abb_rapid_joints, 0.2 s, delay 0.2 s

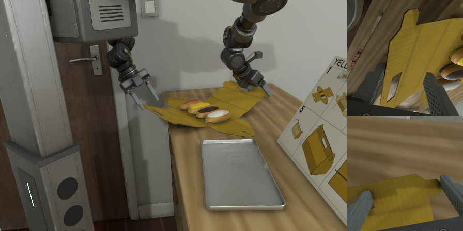R joints 78 27 -119 82 -40 -48 -21, 664 -285 80, 65 -23 -73, -34 -94 0, 99. L joints 67 16 -118 124 -37 -54 57, 321 7 78, 23 -45 -86, 86 -31 39, 56. Torso joints 869. Base. Camera -428 -773 422, 70 62 -35, 64 -76 -5
T_ROB_R: MoveAbsJ [77.7,26.6,-119.4,82.1,-39.8,-48.2,-21.0], vmax, fine, tool0;
T_ROB_R: g_MoveTo 98.6;
T_ROB_L: MoveAbsJ [67.4,16.1,-117.8,124.3,-37.0,-53.6,57.3], vmax, fine, tool0;
T_ROB_L: g_MoveTo 56.1;
Set_torso [869.2];
Set_base [0.0,0.0,0.0];

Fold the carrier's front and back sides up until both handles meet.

T_ROB_R: MoveAbsJ [77.2,27.1,-122.2,92.4,-37.7,-69.1,-17.3], vmax, fine, tool0;
T_ROB_R: g_MoveTo 92.6;
T_ROB_L: MoveAbsJ [74.7,13.0,-115.3,125.6,-46.3,-47.5,70.7], vmax, fine, tool0;
T_ROB_L: g_MoveTo 55.7;
